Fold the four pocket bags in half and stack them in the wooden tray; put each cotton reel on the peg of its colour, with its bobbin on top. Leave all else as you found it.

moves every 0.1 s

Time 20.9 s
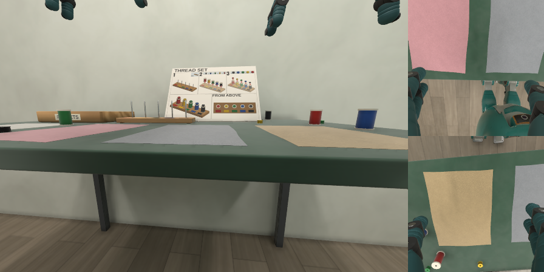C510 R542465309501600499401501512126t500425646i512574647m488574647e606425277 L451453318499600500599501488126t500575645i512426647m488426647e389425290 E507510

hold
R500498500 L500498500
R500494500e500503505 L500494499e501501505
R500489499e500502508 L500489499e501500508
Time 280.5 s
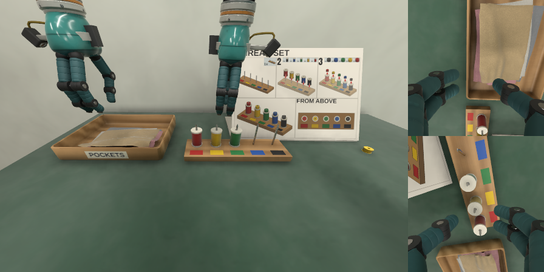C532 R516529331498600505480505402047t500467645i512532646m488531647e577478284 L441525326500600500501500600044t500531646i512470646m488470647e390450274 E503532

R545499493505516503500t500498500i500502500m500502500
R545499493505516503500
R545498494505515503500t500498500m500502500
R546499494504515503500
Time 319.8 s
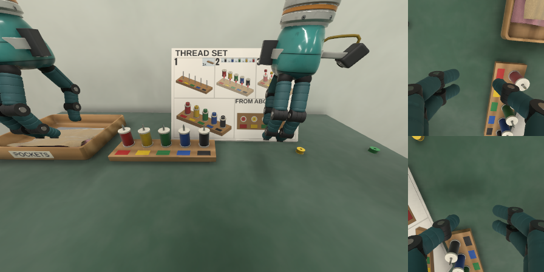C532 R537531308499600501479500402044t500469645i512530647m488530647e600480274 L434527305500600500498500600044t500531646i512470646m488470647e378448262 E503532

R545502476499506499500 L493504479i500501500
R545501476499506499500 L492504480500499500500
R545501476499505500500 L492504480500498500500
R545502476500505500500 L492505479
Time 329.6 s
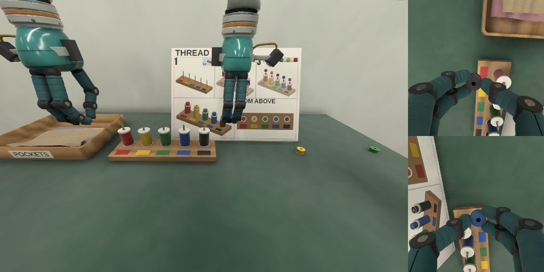C532 R515532327500600499496499400011t500486645i512515646m488514647e575480284 L436529320500600500502500600011t500514645i512485646m488487647e389441270 E503532

R463502515501498501500 L505497512
R465504511 L503497510
R467505509 L503498509
R468505507 L503498508
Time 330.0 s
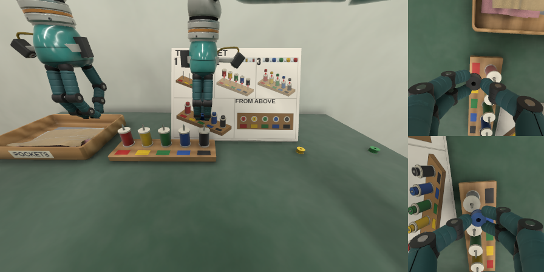C532 R500534332500600499497499400011t500486645i512515646m488514647e557479286 L438528324500600500502500600011t500514645i512485646m488487647e392442273 E503532

R473505506 L502499506
R478506504 L501499504
R485506502 L501499502
R490506501
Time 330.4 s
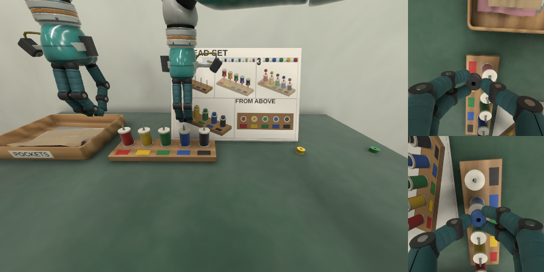C532 R490536334500600500497500400011t500486645i512515646m488514647e546479285 L438528326500600500502500600011t500514645i512485646m488487647e393442274 E503532

R494504501
hold
hold
R500500500
hold
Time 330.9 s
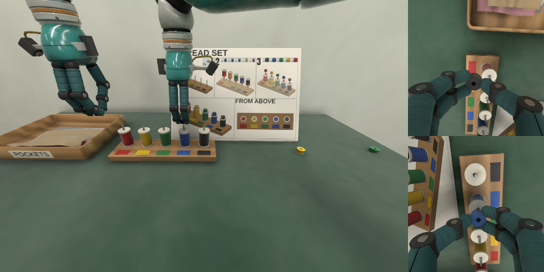C532 R488537334500600500497500400011t500486645i512515646m488514647e544479284 L438527326500600500502500600011t500514645i512485646m488487647e393442274 E503532

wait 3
R500501500
R500502500
R500503500
R500503500
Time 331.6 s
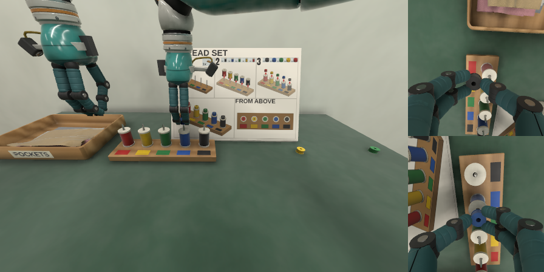C532 R488538334500600500497500400011t500486645i512515646m488514647e544479284 L438527326500600500502500600011t500514645i512485646m488487647e393442274 E503532

R500504500
R500504500
R500505500
R500505500
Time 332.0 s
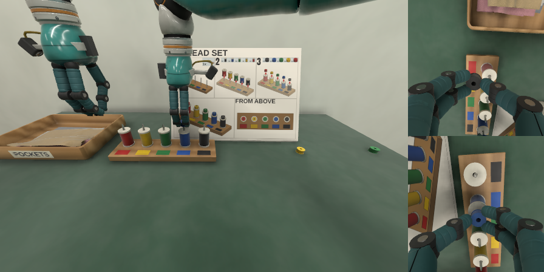C532 R488540334500600500497500400011t500486645i512515646m488514647e544480284 L438527326500600500502500600011t500514645i512485646m488487647e393442274 E503532

R500505500
R500505500
R500505500t500507497i500493497
R500505500
